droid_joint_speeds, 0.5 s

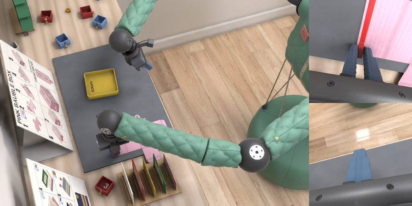R joints 101 28 -98 80 123 -107 54, 810 -102 126, -50 0 -87, 0 100 0, 0. L joints 81 22 -69 57 73 -100 -56, 1030 185 27, 0 0 -100, -100 -4 0, 13. Torso joints 464. Base. Camera 1112 1063 1534, -16 -57 -81, -96 29 -1

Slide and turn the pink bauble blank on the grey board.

[0.00, 0.00, 0.00, 0.00, 0.00, 0.00, 0.00, 1.00, -0.01, 0.04, -0.02, 0.11, 0.03, -0.01, 0.23, 0.93, 0.001, 0.000, 0.000, 0.000]
